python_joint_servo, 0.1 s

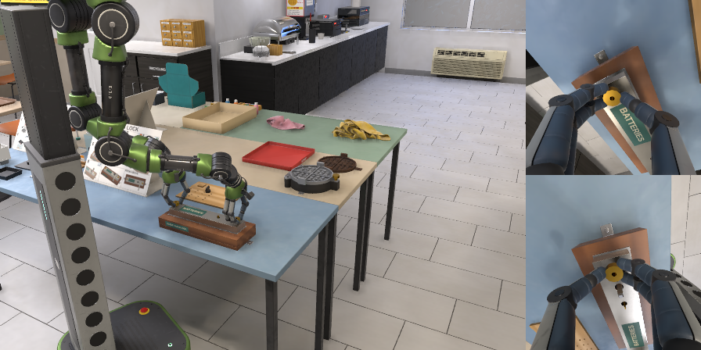R joints 29 -15 96 32 -55 124, 383 -335 91, -1 0 -100, -97 -25 1, 15, tips 0 -17 145, 12 14 146, -12 16 146. L joints -67 -9 90 -37 -63 -111, 271 -78 91, -1 1 -100, 99 -17 -1, 14, tips 0 16 145, 12 -15 146, -12 -14 146. Torso joints 817. Base. Camera -406 -1579 902, 54 74 -40, 80 -60 -2
right.servo_j([0.507, -0.262, 1.673, 0.563, -0.957, 2.164])
right.gripper.move(0.015)
right.move_thumb(0.000, -0.017, 0.145)
right.move_index(0.012, 0.014, 0.146)
right.move_middle(-0.012, 0.016, 0.146)
left.servo_j([-1.169, -0.150, 1.574, -0.645, -1.108, -1.941])
left.gripper.move(0.014)
left.move_thumb(0.000, 0.016, 0.145)
left.move_index(0.012, -0.015, 0.146)
left.move_middle(-0.012, -0.014, 0.146)
torso.move(0.817)
base.move(0.000, 0.000, 0.000)

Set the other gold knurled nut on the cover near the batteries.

right.servo_j([0.429, -0.303, 1.699, 0.296, -0.740, 2.680])
right.gripper.move(0.000)
right.move_thumb(0.000, -0.012, 0.143)
right.move_index(0.012, 0.011, 0.144)
right.move_middle(-0.012, 0.012, 0.144)
left.servo_j([-1.116, -0.205, 1.617, -0.491, -0.857, -2.345])
left.gripper.move(0.000)
left.move_thumb(0.000, 0.011, 0.143)
left.move_index(0.012, -0.011, 0.145)
left.move_middle(-0.012, -0.010, 0.144)
